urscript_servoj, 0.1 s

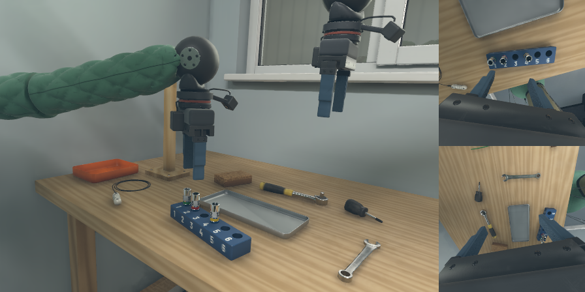R joints 8 108 -35 131 83 -56 -21, 469 -556 267, 6 -1 -100, -85 52 -6, 110. L joints 51 0 -85 105 51 -103 31, 456 -290 134, 1 0 -100, -92 -38 0, 70. Torso joints 842. Camera -78 -356 282, 98 3 -18, 4 -100 5
servoj([0.1480, 1.8833, -0.6120, 2.2922, 1.4525, -0.9807, -0.3720]) # right
rq_move(0) # right
servoj([0.8824, 0.0033, -1.4749, 1.8377, 0.8983, -1.8021, 0.5354]) # left
rq_move(93) # left
set_torso([0.842])

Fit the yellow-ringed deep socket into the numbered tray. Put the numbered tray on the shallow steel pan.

servoj([0.1471, 1.8816, -0.6111, 2.2920, 1.4510, -0.9817, -0.3711]) # right
servoj([0.8889, -0.0091, -1.5160, 1.8482, 0.9129, -1.7841, 0.5041]) # left
